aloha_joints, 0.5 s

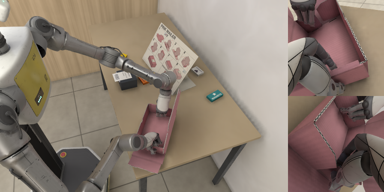R joints 28 34 -62 101 7 -48 7, 610 -89 835, 44 -21 -88, 46 89 2, 0, tips 18 42 122, 20 55 123, 7 50 67, -11 47 60. L joints 44 25 -42 73 71 -83 -61, 642 138 841, -2 21 -98, 18 96 21, 9, tips 15 -29 134, 18 -60 133, 7 -47 73, -11 -49 66. Torso joints 840. Base. Camera 519 -635 1884, 3 66 -75, 100 -4 0
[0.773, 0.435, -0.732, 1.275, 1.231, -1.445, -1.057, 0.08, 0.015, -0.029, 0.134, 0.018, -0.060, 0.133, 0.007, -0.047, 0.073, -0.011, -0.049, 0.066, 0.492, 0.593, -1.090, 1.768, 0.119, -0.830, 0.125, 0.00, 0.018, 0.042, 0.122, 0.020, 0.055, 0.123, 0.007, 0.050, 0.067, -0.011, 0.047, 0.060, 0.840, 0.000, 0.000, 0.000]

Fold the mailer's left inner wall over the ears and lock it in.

[0.744, 0.440, -0.741, 1.303, 1.205, -1.426, -1.038, 0.00, 0.020, -0.057, 0.124, 0.018, -0.060, 0.133, 0.007, -0.047, 0.073, -0.011, -0.046, 0.060, 0.490, 0.590, -1.091, 1.762, 0.116, -0.831, 0.127, 0.00, 0.021, 0.071, 0.106, 0.026, 0.032, 0.104, 0.007, 0.049, 0.068, -0.011, 0.047, 0.060, 0.840, 0.000, 0.000, 0.000]
